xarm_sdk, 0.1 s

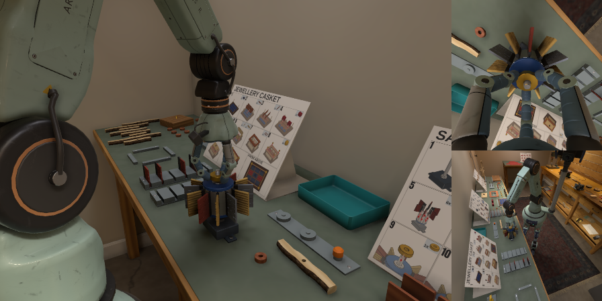R 342 -171 147, 0 0 -100, 77 64 0, 29, tips 0 -22 146, 20 12 147, -20 11 146. Base. Camera -334 -258 455, 93 9 -34, 9 -100 -3
arm.set_servo_cartesian([342.1, -170.8, 147.4, 179.7, 0.0, 129.6])
arm.set_gripper_position(176)
arm.move_thumb(0.0, -22.2, 146.5)
arm.move_index(19.7, 12.1, 146.5)
arm.move_middle(-20.1, 10.5, 146.1)
base.move(0.0, 0.0, 0.0)

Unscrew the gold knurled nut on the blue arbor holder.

arm.set_servo_cartesian([341.3, -169.5, 148.4, 179.7, 0.0, 158.5])
arm.set_gripper_position(87)
arm.move_thumb(0.0, 0.4, 135.2)
arm.move_index(-5.5, -6.5, 129.5)
arm.move_middle(6.7, -1.7, 130.1)
base.move(-0.2, -0.1, 0.0)
